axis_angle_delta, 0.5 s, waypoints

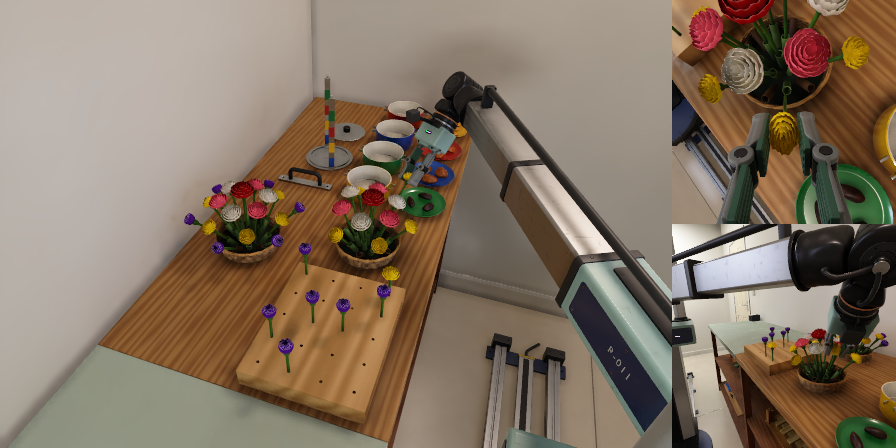R 718 488 118, -56 34 -76, 64 76 -13, 22. Camera -258 335 773, 73 25 -64, 33 -94 1

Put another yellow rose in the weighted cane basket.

position: -0.3 0.2 -1.0; rotation: 0.53 -0.20 -0.83 0.2; gripper: 2.1
